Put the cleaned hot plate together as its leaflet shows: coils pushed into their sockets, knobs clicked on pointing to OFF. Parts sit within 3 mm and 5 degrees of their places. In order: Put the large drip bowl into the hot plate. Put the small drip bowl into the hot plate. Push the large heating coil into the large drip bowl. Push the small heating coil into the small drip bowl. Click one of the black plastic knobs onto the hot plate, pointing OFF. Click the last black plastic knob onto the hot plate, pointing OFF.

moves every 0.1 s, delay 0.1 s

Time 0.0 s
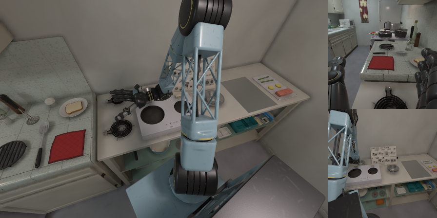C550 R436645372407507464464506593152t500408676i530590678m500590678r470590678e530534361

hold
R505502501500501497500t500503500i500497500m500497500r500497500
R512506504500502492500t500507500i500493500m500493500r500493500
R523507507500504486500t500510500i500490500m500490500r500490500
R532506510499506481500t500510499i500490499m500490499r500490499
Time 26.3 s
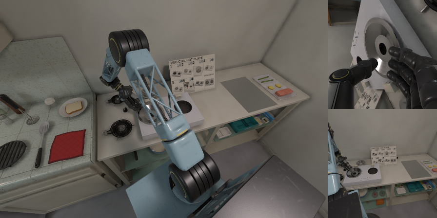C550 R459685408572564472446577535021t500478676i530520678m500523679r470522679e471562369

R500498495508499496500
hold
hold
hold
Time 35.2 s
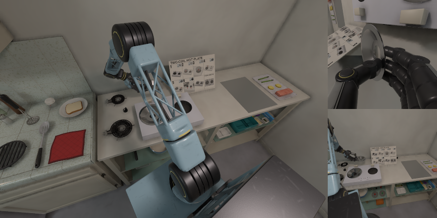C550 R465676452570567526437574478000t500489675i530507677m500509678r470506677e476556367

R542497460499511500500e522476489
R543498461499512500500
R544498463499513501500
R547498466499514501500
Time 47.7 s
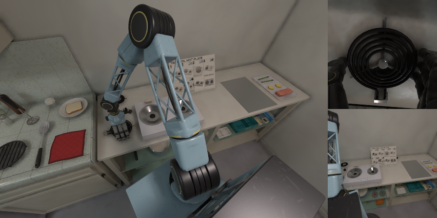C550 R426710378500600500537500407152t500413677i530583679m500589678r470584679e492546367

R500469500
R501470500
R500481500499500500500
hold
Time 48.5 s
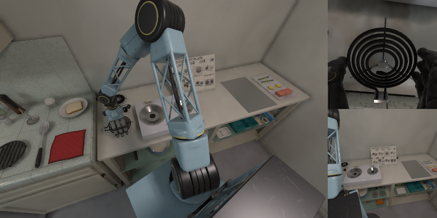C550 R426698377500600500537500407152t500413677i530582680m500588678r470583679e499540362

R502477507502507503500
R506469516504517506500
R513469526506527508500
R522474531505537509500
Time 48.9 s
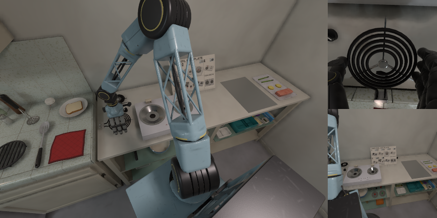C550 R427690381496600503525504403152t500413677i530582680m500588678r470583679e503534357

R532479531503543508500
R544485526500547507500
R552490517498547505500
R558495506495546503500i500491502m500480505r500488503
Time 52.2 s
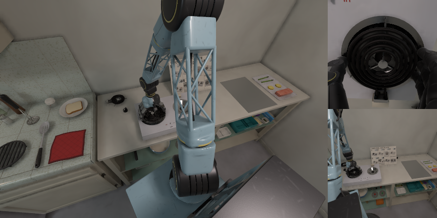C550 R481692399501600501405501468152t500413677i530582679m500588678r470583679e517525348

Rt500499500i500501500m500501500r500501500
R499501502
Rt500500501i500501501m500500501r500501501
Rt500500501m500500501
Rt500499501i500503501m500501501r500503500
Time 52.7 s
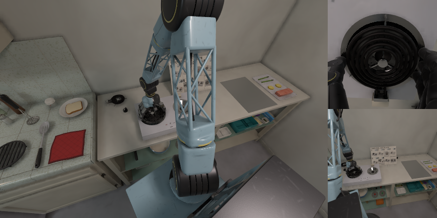C550 R481692399500600501405501468152t500410676i530585679m500590677r470585678e517525347

R500501500
R500498499t500499500i500503500
R501492498m500499500
R501487497
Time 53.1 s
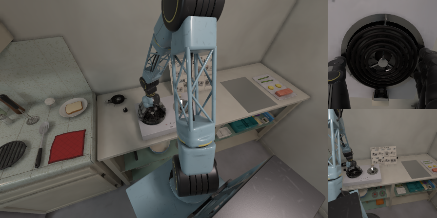C550 R481691399500600501405501468152t500409677i530588680m500592678r470587679e518525347

R501485497i500501499r500502500
R501487498i500501499r500503500
Rt500499499i500502499
R500498500r500501500
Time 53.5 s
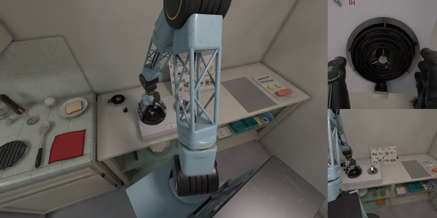C550 R481686398501600502405501468152t500408677i530589679m500591678r470590678e519522342

hold
hold
R493495504503496501500t500502500i500498500m500497500r500497500
R484490510507491503500t500506500i500494500m500494500r500494500
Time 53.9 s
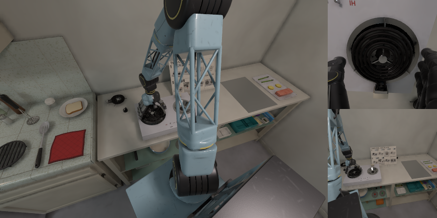C550 R481686398501600502405501468152t500408676i530590678m500591678r470591678e519522342

R473489517511484504500t500509500i500491500m500491500r500491500
R465492523514479505500t500510499i500490499m500490499r500490499
R456495530516474504500t500505501i500501500m500501500r500501500
R451497534516471502500t500508502i500497501m500496501r500497501
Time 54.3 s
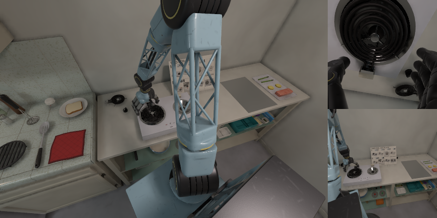C550 R469682407492598517416503446138t500418676i530579679m500579678r470579679e518521340

R447499536514469500500t500498500i500498500m500498500r500499500
R446501537510469497500t500501499i500497499
R446503538508469495500t500501498i500498499m500497499r500498499
R446504538507470493500t500503499i500498499r500497499
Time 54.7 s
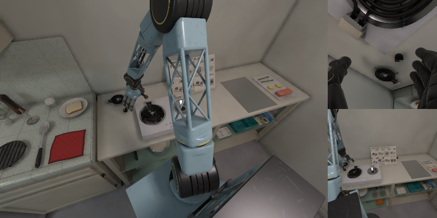C550 R446681422483595528449516416135t500419677i530578678m500577678r470578679e511526348

R448507537504470492500t500504501i500497500m500498500r500498500
R449508536501471491500t500499500i500499500r500500499
R457510534498475491500t500501500i500499500m500498500r500499500e485541540
R462511528495479491500t500510502i500494501m500494501r500494501e475539532
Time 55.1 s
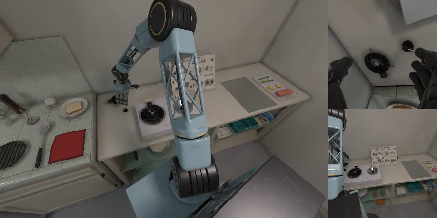C550 R427684435484596524486522403130t500422676i530576678m500575678r470576678e508541366

R464512523493481491500t500501500i500499500m500499500r500499500e473543531
R469515522491483491500t500499499i500501500m500502500e470546529
R473519522491485491500e467549525
R477520516492488493500e470546521
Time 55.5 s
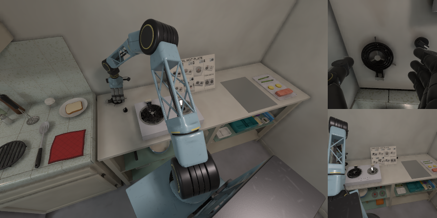C550 R412689445492599510518511402125t500425677i530574678m500573678r470574678e497559380

R485522509494492495500r500501500
R494517505497496497500
R498508502
hold
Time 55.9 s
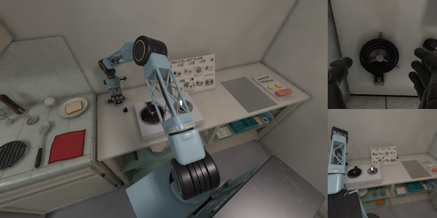C550 R405698450500600499531499405129t500423676i530575678m500575678r470575678e487575386

hold
hold
R498511502
R496521504501499501500
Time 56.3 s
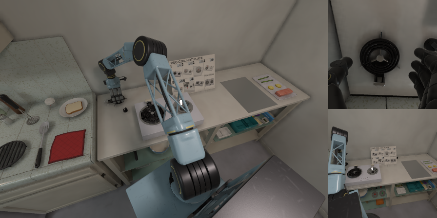C550 R405698450500600500531500405129t500423676i530575678m500575678r470575678e487576387

R496524503
R498518501
R499515500500500500500
R500514500
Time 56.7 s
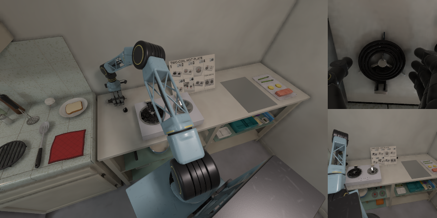C550 R404707451499600500532501405129t500423676i530575678m500575678r470575678e485581389

R500510500
hold
hold
Rt500504500i500497500m500497500r500496500
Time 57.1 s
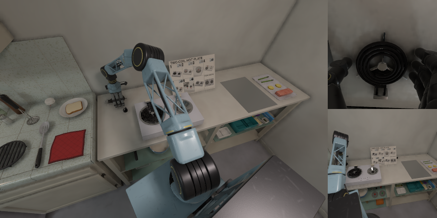C550 R403710451500600500532500405130t500423676i530575678m500575678r470575678e484584389

Rt500508500i500493500m500494500r500493500
Rt500511500i500490500m500490500r500490500
Rt500510500i500488500m500489500r500489500
Rt500507500i500487500m500488500r500489500
Rt500493500i500487500m500500501r500489500
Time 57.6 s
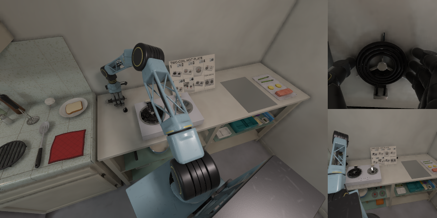C550 R404710451500600500532500405113t500431676i530568678m500568678r470566678e484584389

Ri500487500m500501500r500501500
Rt500507502i500499501m500495501r500497501
Rt500520502i500496501m500489501r500492501
Rt500532500i500490500m500482500r500483500
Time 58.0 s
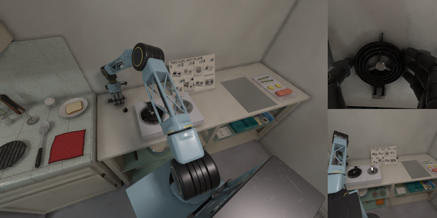C550 R404710451500600500532500405116t500427676i530555678m500566678r470562678e484583389

Ri500488500m500483500
Ri500488499m500481499r500481499
R500494500t500527499i500491500
R500481500r500480499
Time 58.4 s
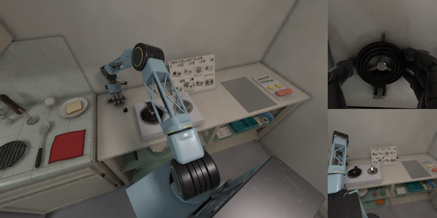C550 R404710451500600500532500405109t500432677i530553678m500565678r470562678e484584389

R500471500r500481499
R501468500
R500477500
hold
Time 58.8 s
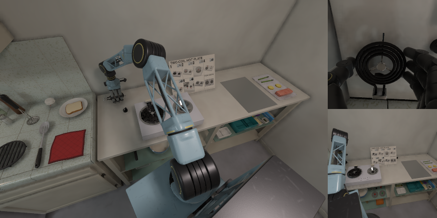C550 R404700451499600500532501405109t500431676i530552678m500563678r470561678e486578387

hold
hold
hold
R503486499501501501500
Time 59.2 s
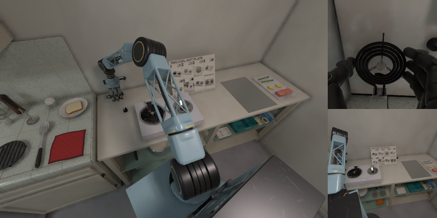C550 R404698451500600500532500405109t500431676i530552678m500563678r470561678e486577387

R508474497502503502500
R519464492505506504500e528461487
R529464489507509506500e536451480
R536468487508512507500e537446473
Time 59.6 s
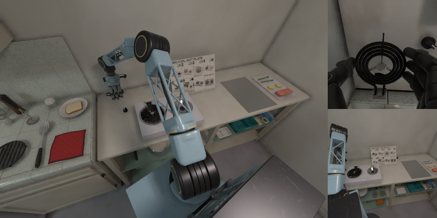C550 R407689450497600504527505404109t500431676i530552678m500563678r470561678e492567384

R539473484508513508500
R541478483508514508500
R547480482507515508500
R551482481506517508500
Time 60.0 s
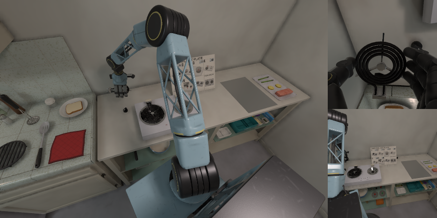C550 R423678444488598518508519402109t500431676i530552678m500563678r470561678e506545370

R555485480504518507500
R557488479502519506500
R559491479500519505500
R559492479498519504500
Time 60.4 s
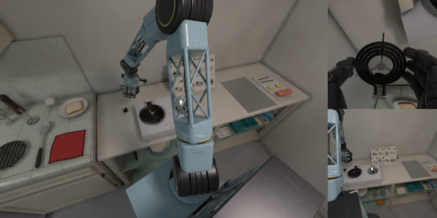C550 R446672436483594529479526406109t500431676i530552678m500563678r470561678e515529353

R559494479497520503500
R558497479496520503500
R558499479496520503500
R559500480497520502500
